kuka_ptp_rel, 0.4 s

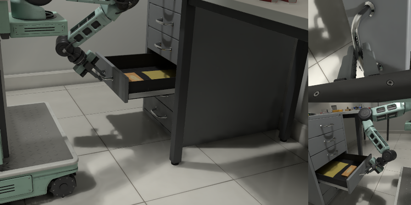R joints -15 92 38 124 34 -94 70, 535 139 42, 72 0 -69, 69 0 72, 12. Torso joints 318. Camera 19 -1445 619, 41 83 -39, 90 -43 5

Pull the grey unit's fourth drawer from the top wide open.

PTP_REL {A1 -5.40, A2 5.61, A3 4.29, A4 5.83, A5 5.23, A6 -6.67, A7 6.47}
GRIP(0.0)
